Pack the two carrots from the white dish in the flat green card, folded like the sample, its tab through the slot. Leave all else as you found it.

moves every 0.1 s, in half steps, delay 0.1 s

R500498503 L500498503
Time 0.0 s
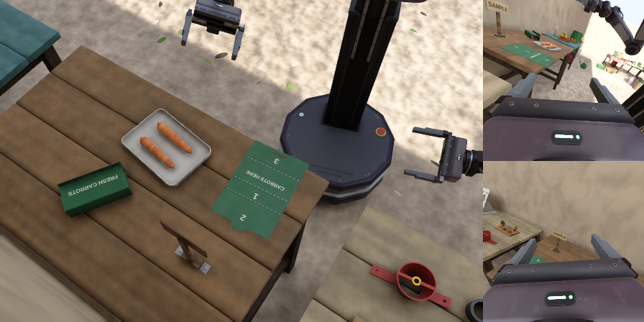C560 R475680423485507401405471512110e520706550 L603743390405507531529475592110e694676426

B504499500
B513497500
L499500498 B526495500
R495504494 B536493500
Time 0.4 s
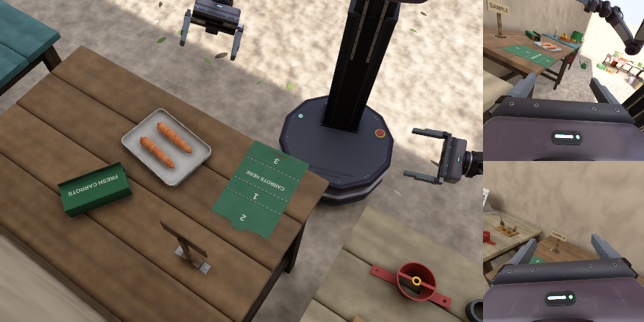C560 R473679420485507401405471512110e518706548 L602742388405507531529475592110e692677424

B543492500
B545491500
B543492500
B536493500
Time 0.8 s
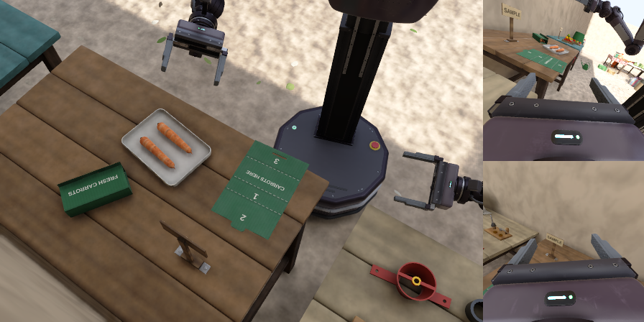C560 R463680401485508401405471512110e509706532 L592743369405507531529474592110e684677408

B526495500
B513497500
hold
hold
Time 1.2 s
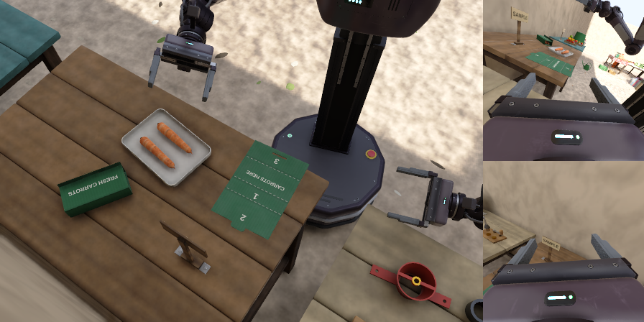C560 R458680393485507401405471512110e504706521 L587743361405507532529474592110e679676397

hold
hold
hold
hold
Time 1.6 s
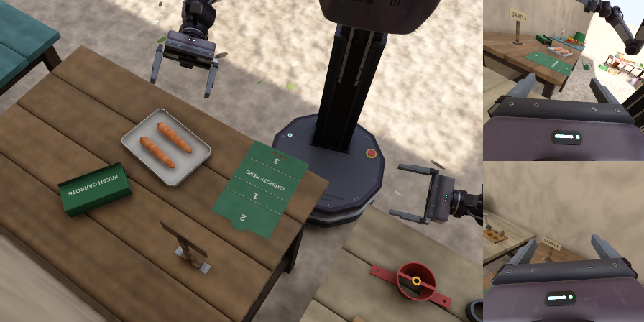C560 R460679394485507401405471512110e504706521 L588743362405507531529475592110e678676397

hold
hold
hold
hold
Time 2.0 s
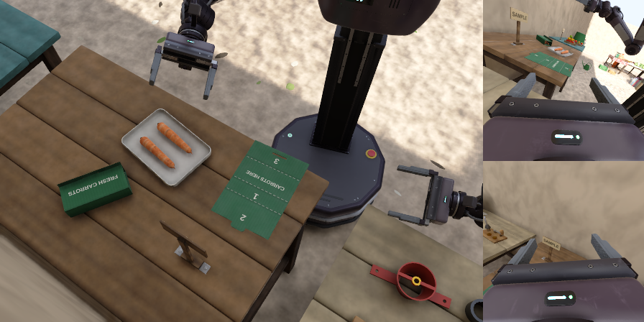C560 R459679394485507401405471512110e504706521 L588743361405507531529475592110e678676397

R492510503503498500497 L490498503504498495490
R485522506506496501500 L475498503511496487460
R471540511508494501500 L456496508519492479500
R457560516513492501500 L438494511527490470460
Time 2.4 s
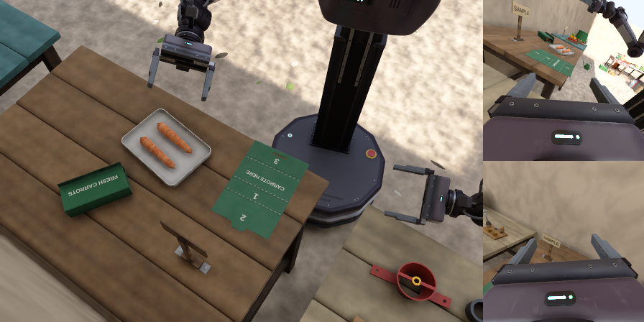C560 R457683394487510401405470509110e503705522 L584743362405512530525467591110e679676397

R447576522517488500500 L429494512533488463460
R438588523520486500500 L425496513536486461460
R435592523521486502500 L422500513538486460460
R438594523522486503460 L422504515536486458460
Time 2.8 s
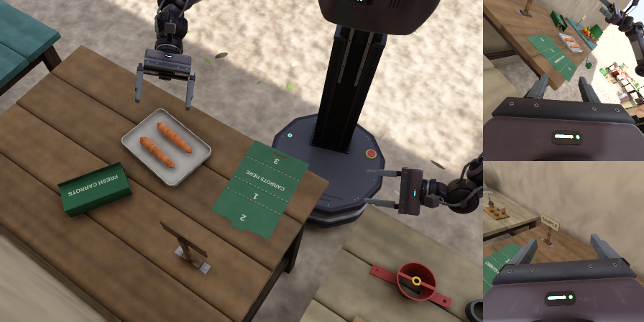C560 R444701398496523403405469496107e494700524 L568742364408530526503440580054e678675395

R442594523530480503460 L425506516535486460460
R446594525538474504461 L426510515536486461467
R455588523545472504500e396426460 L426516515536486461500
R467580522550470503500 L427520516535488460500
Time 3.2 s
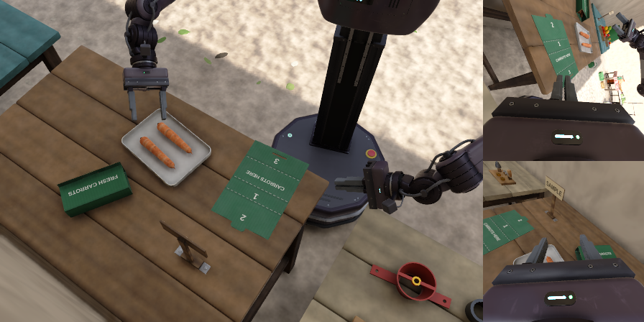C560 R431723403512546412409470472057e477689521 L550744367418550528474424559000e667677389

R474566519547470503500 L433520514534488462500
R481556519542470504500 L439520515531488465500
R486542518535476504500e433394430 L456520515521492475500
R487526512526486505500e451390440 L476518511509496488500
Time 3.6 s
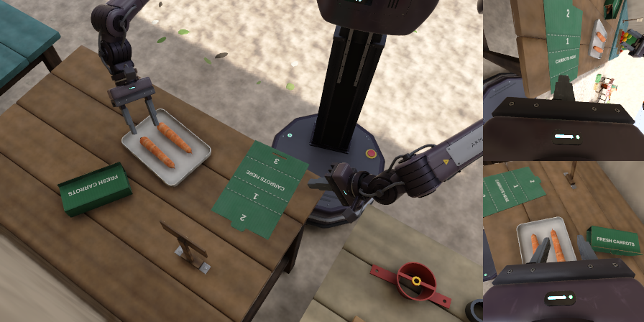C560 R425737407528573437419483444054e457670508 L535749370431563536449422536000e648679381

R493518510520490503500e463374433 L489516508503498498500
R493514518517490503500e475370419 L492516509502498499500
R495514521517488503500e488400412 L489518508503498498500
R503520515518486501500 L486520508
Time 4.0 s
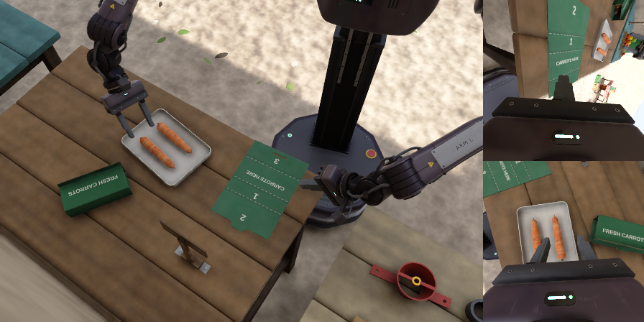C560 R422742409531582452425490435054e448644493 L531753372433564537445423532000e641681380

R498524511520486500500 L488520507
R494520509518488501500 L492516506499500498500
R499512506511492502500 L499510506
L502502503
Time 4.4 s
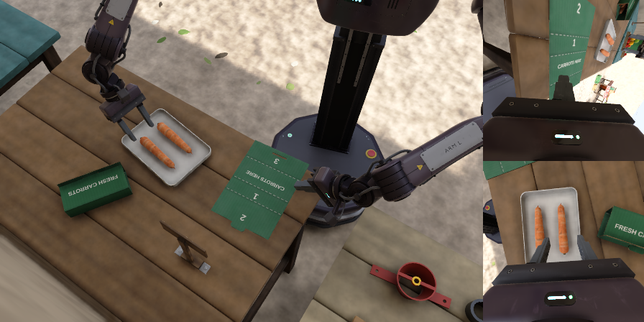C560 R420748411535588468432500427054e448636477 L528758373434565538444424532000e637683381

hold
hold
hold
hold
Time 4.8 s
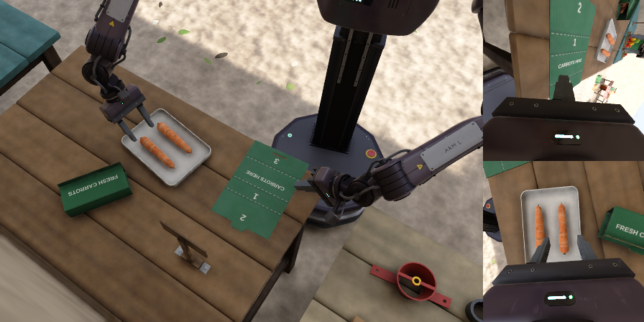C560 R421748411535588468432500427054e448636475 L529758373433565537444424532000e637683381

R504496502
R505494504 L504496502
hold
hold
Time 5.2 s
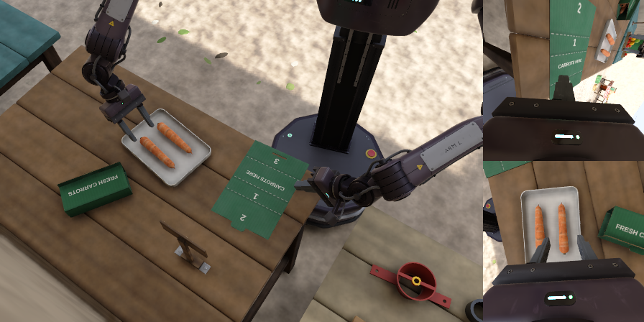C560 R421747411535588468432500427054e448636475 L529758373433565537444424532000e637683381

hold
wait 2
R501494504
R498492507
R492490509500502503500
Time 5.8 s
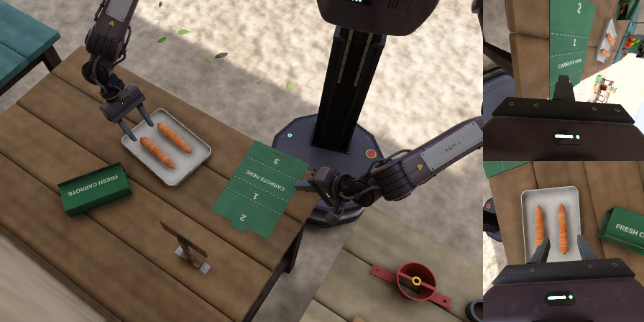C560 R421747412535588468432500427054e448636475 L529758373433565537444424532000e637683381

R487488512500504503500
R485488516500504503500
R481486519501504504500
R478484521501506504500
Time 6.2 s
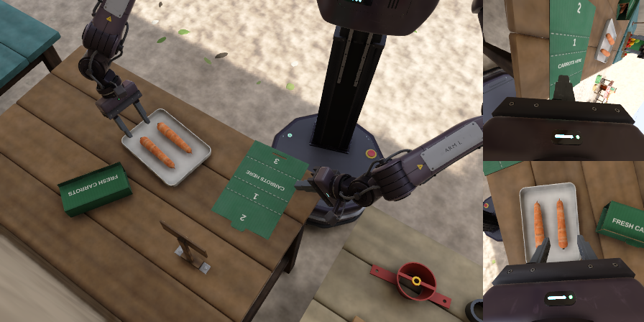C560 R417746414532589467430499428054e448635477 L529758373433565537444424532000e637683381

R477484522499508506500
R475484526499508506500
R475484531499508506500
R475484533500508503500
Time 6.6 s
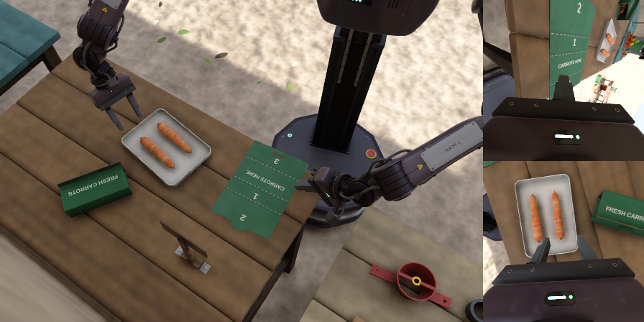C560 R411743418527590465427496432054e448634481 L529758373433565537444424532000e637683381

R476486535500508503500
R477488537500508503500
R483492537500510503500
R484494536500510503500
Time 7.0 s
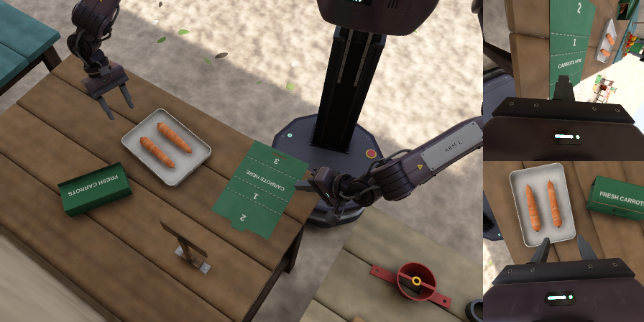C560 R405741426523590463423494437054e448634487 L529758373433565537444424532000e637683381

R487496537498510501500
R492500536500510500500
R498506534499508498500
R503510530499508498500e501520519
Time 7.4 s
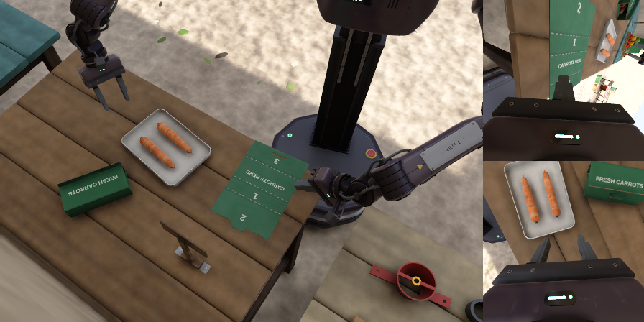C560 R401741433519590461418493443054e449635492 L529758373433565537444424532000e637683381

R508512524498508497500e501526519
R513514521498506497500e501524519
R519518516499504496500e501526514
R523520508498502494500e498530511
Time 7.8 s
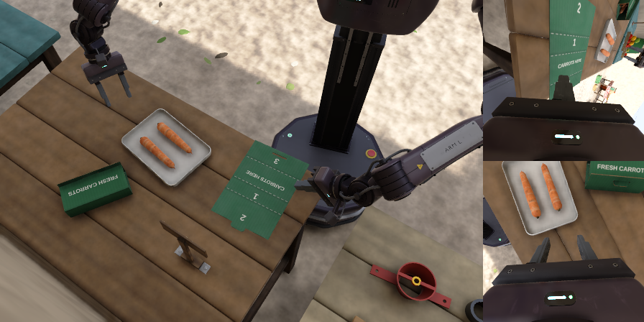C560 R401744438519589459415494448054e450639497 L529758373433565537444424532000e637682381

R525520504498500494500e499530506
R528520497498500494500e500532503
R528520491501500494500
R531518485499496496500
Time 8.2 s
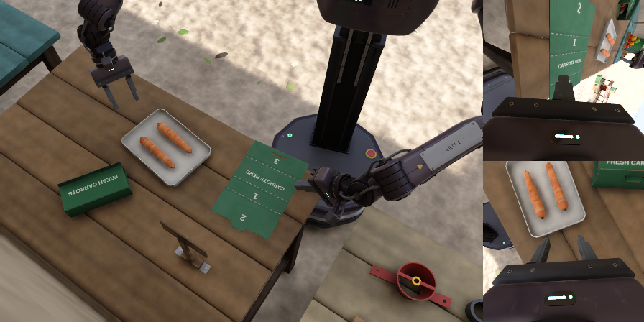C560 R406749438523587457414498449054e450644499 L529758373433565537444424532000e637683381

R531518482498496494500
R531514477498494494500
R528510474499492496500
R529506471500492497500e494522482
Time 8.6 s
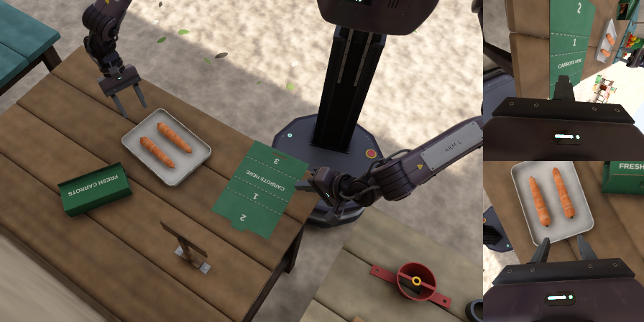C560 R412754434529586458416502446054e449649497 L529758373433565537444424532000e637683381

R529504471500492497500e496514478
R527498465499490498500e495512474
R527496463500488500500e496512471
R520494466501490502500e496510471
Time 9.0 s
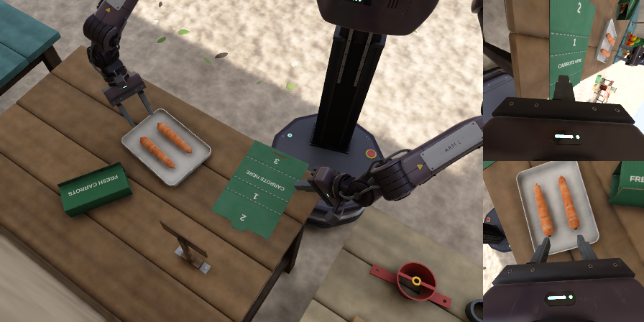C560 R417755427533585460420503441054e449652494 L529758373434565537444424532000e637683381

R516492471500492500500e494508472
R513488473500490500500e497504470
R511486474500490503500e498500474
R508486477501492504500e497498475
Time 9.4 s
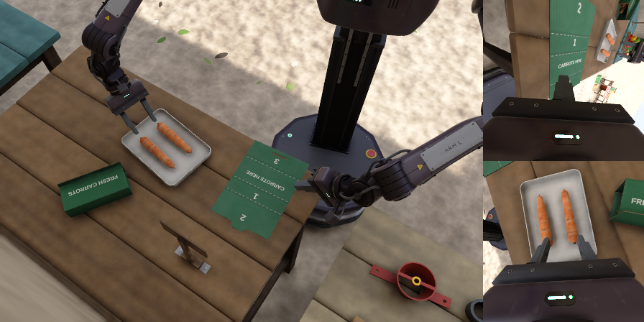C560 R420754420536586463424503435054e448653489 L529758373434565537444424532000e637683381

R507486480502492503500e497498472
R504484482500494503500e496500478
R504484485500494503500e497496480
R504486489502494503500
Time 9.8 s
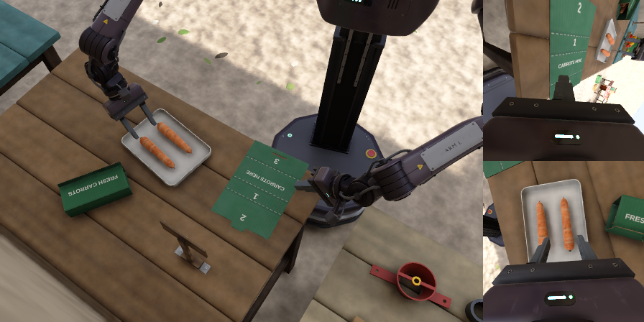C560 R421751415536587465428502430054e447652485 L529758373434565537444424532000e637683381

R502484489501494504500
R501488492
R501490494501498502500
R502490496501498502500
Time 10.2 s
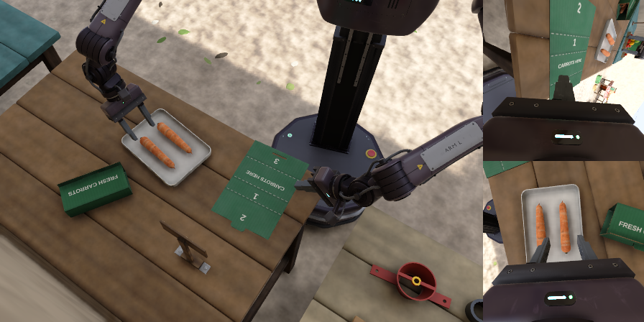C560 R421749412535588467431501428054e447651483 L529758373433565537444424532000e637683381

R502492496500498503500
hold
hold
R506508498500500500497e498498484
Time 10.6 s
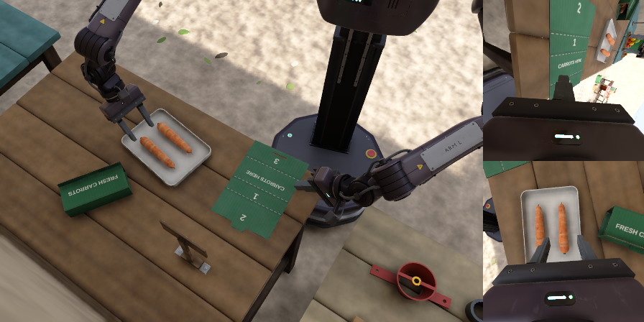C560 R421747411534588468432500427054e447651482 L529758373433565537444424532000e637683381

R511522494500500500497
R518540487
R525560484500502500497
R527562480
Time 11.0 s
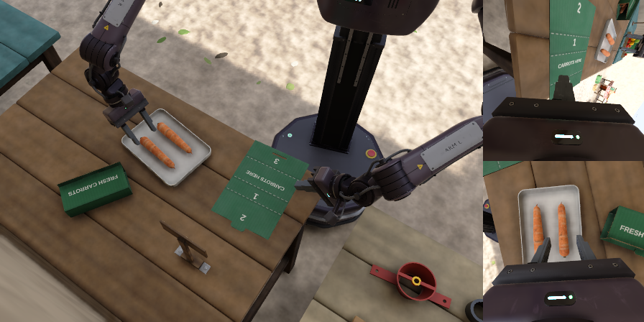C560 R423753410535588468432500427051e447652480 L529758373433565537444424532000e637683381

R524558482500502500497
R519542486
R514524492498500501497
R508508497
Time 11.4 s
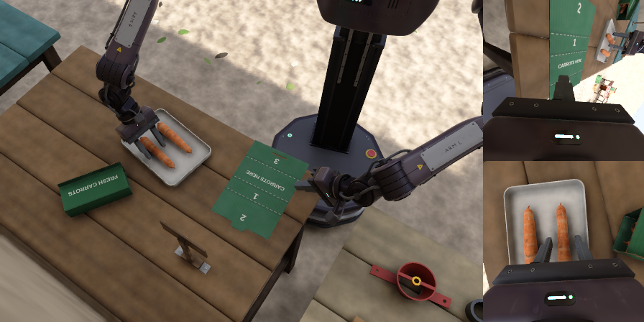C560 R428766405535588468431501427045e448657474 L529758373434565537444424532000e637683381

hold
hold
R501498502500500500497
hold
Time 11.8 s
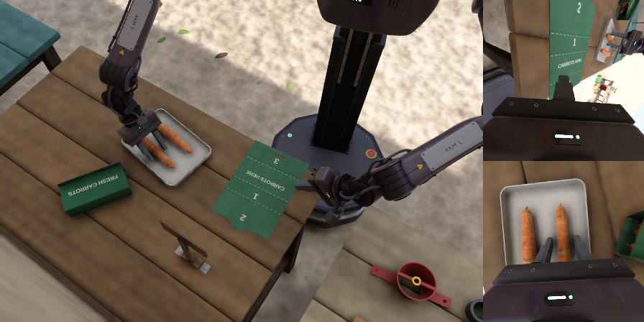C560 R428767405534588468431500427042e448658474 L529758373433565537444424532000e637683381

R503496500500500500497
hold
R502498503500500500497
R502498503
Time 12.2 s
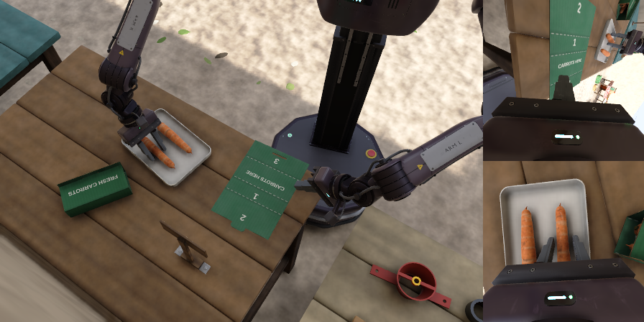C560 R428767405535588468431500427036e448658473 L529758373433565537444424532000e637683381

R503498500501500502497
hold
R504496502500500500497
hold
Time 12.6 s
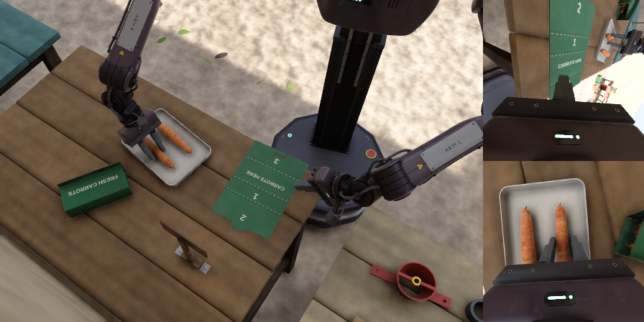C560 R428767405534588468431500427030e448658473 L529758373433565537444424532000e637683381

R501498502500500500497
hold
R504498502500500500497
R504498502
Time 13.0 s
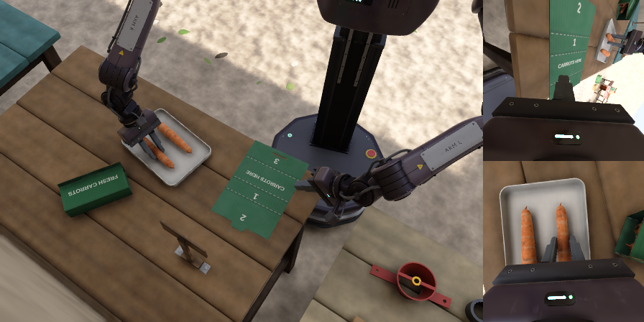C560 R428767405534588468431501427024e448658473 L529758373433565537444424532000e637683381

R503498500498500501497
R501498502498500501497
R501498502500500500497
R501498502500500500497
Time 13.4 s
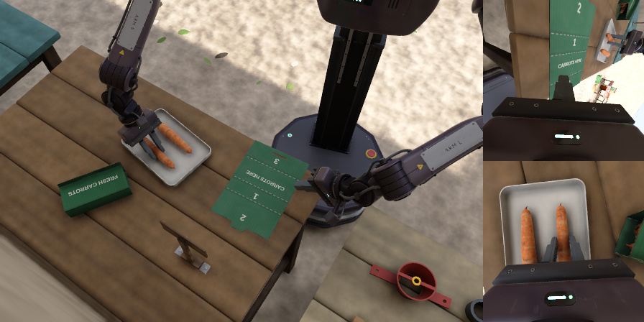C560 R428767405534588468431500427023e448658473 L529758373433565537444424532000e637683381

R504498502500500500497
R504498502500500500497
R503498500500500500497
R503498500500500500497
R503490500500500500497 L500502503
R503478500500500500497 L495510504
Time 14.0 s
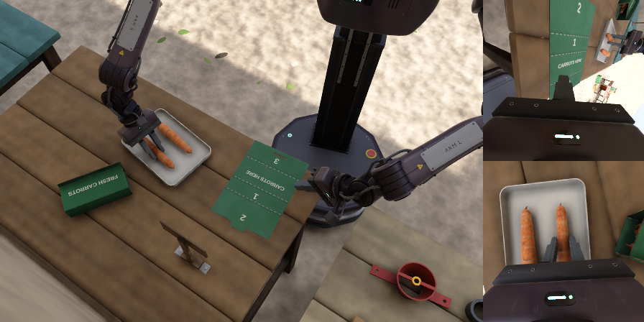C560 R428767405534588468431500427023e448658473 L529758373433565537444424532000e637683381

R504456502500500500497 L488522507501498502500
R508430501500500500497 L482534509
R528428494498496501497 L484536509
R563446484500492500497 L492530509
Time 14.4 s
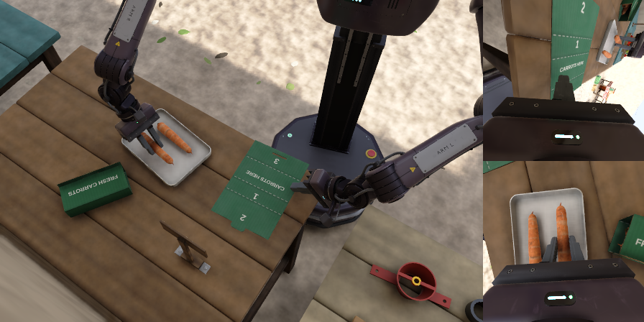C560 R429758405534588468431501427023e447654478 L526763374433564537444423531000e633685382

R589466476500490500497 L498524504
R601482472500490500497 L503518500
R604492473500490500500 L505514504
R601496472500488500500 L508514511
